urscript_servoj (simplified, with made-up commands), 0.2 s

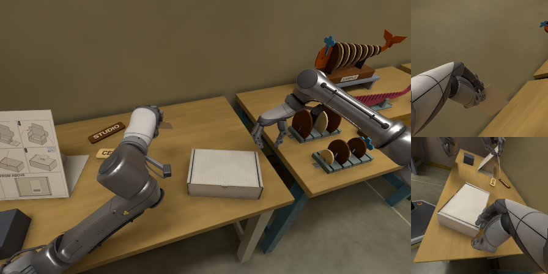R joints 54 47 -42 88 100 -84 -37, 635 -199 131, -23 -5 -97, 8 99 -7, 35, tips 14 25 134, 25 76 135, 7 76 135, -11 77 131. L joints 17 30 -38 131 -33 -67 50, 603 168 245, 76 7 -65, -65 11 -75, 0, tips 18 -46 133, 26 -59 135, 7 -57 135, -11 -47 60. Torso joints 779. Base. Head 2 44. Camera 138 3 641, 72 3 -70, 4 -100 0
right: servoj([0.9435, 0.8187, -0.7320, 1.5317, 1.7397, -1.4725, -0.6528])
right: rq_move(170)
right: set_thumb([0.014, 0.025, 0.134])
right: set_index([0.025, 0.076, 0.135])
right: set_middle([0.007, 0.076, 0.135])
right: set_ring([-0.011, 0.077, 0.131])
left: servoj([0.3005, 0.5178, -0.6717, 2.2808, -0.5777, -1.1715, 0.8691])
left: rq_move(255)
left: set_thumb([0.018, -0.046, 0.133])
left: set_index([0.026, -0.059, 0.135])
left: set_middle([0.007, -0.057, 0.135])
left: set_ring([-0.011, -0.047, 0.060])
set_torso([0.779])
set_base([0.000, 0.000, 0.0000])
set_head([0.0362, 0.7671])

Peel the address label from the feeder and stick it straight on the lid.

right: servoj([0.9416, 0.8189, -0.7318, 1.5328, 1.7394, -1.4710, -0.6533])
right: set_ring([-0.012, 0.077, 0.131])
left: servoj([0.3476, 0.4162, -0.7521, 2.2118, -0.6471, -1.1913, 0.8700])
left: set_thumb([0.012, -0.057, 0.128])
left: set_index([0.024, -0.052, 0.132])
left: set_middle([0.007, -0.051, 0.132])
set_torso([0.780])
set_base([0.000, 0.000, 0.0001])
